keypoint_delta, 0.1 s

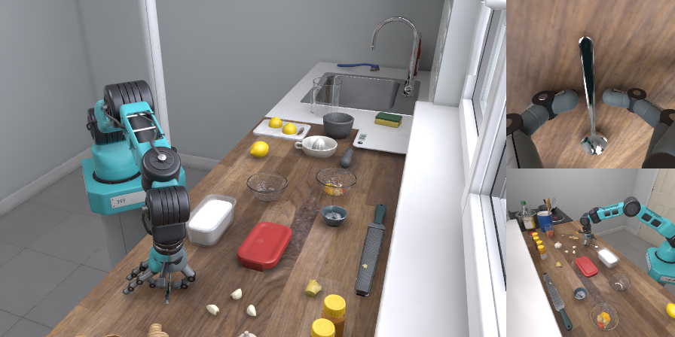R -189 673 705, -10 99 8, -99 -10 -7, 19, tips 0 -17 108, 19 86 108, 0 16 109, -19 86 108. Camera 674, 0 47 88, 100 1 0

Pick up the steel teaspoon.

R500500500490500499509502501t500505500i500499501m500495500r500500500
